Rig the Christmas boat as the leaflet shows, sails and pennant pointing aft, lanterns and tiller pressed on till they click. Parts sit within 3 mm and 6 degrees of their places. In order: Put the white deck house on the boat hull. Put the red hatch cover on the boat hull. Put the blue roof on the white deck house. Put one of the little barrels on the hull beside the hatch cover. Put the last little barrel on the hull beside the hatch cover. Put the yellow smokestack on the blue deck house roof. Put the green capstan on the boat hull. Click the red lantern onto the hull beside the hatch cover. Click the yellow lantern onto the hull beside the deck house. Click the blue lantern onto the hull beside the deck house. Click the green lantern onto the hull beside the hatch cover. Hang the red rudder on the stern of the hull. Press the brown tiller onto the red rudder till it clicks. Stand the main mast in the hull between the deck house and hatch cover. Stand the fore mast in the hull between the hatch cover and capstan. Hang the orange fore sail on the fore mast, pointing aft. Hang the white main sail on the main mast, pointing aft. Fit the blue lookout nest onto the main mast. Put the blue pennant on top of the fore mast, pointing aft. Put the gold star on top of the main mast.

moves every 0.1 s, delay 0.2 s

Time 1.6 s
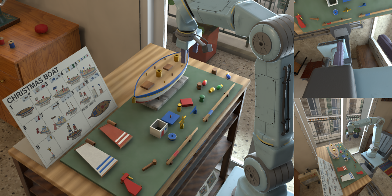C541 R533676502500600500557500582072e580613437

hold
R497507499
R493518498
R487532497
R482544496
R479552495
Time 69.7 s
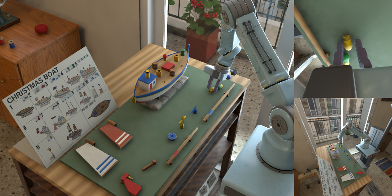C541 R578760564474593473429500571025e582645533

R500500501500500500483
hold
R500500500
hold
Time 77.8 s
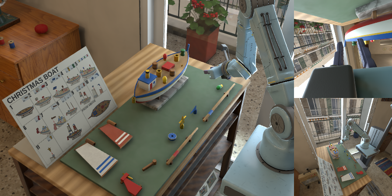C541 R576739580449552568420498441031e595633528

R546515531495515498500e514512513
R540517527496513498500e510515514
R531521521497510498500
R519524512498507499500
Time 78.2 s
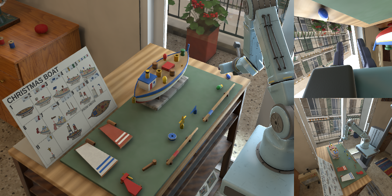C541 R596746594468559574408498461031e600637534

R508522505499504499500
R501513501
hold
hold
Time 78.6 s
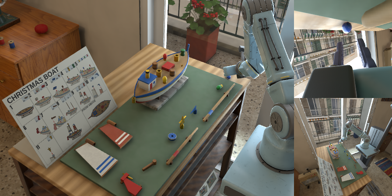C541 R603755599476562575405499470031e601646540

hold
R499512499
R499521499
R497518499
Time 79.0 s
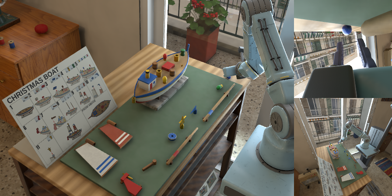C541 R603756599476561575405499470031e600647540

R497509499
hold
hold
R499503499500500500479
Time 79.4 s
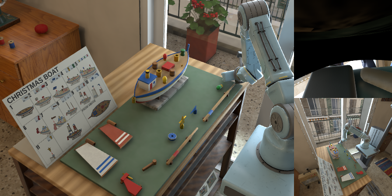C541 R602762599476561575405499470030e599653543

hold
hold
hold
hold
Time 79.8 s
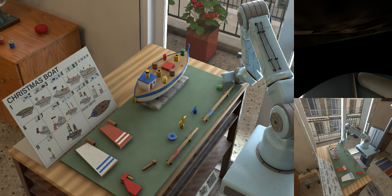C541 R602763598475561575405498470019e599653543

hold
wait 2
R499489500499501500500e502488494
R498477500497503499500
R494467497493507499500
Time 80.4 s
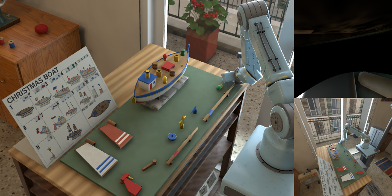C541 R602763598475561575405499470018e599653543

R487464495490512498500
R480463492487515498500
R475466489485517499500
R473468488485518500500e473471462
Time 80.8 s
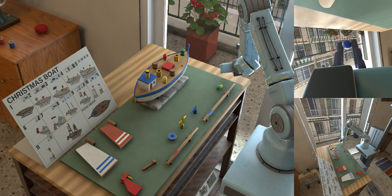C541 R599750597484568571402498480018e595639534

R473471488485519501500e479478468
R472474488485519502500
R470478487484519503500
R466482486484520505500
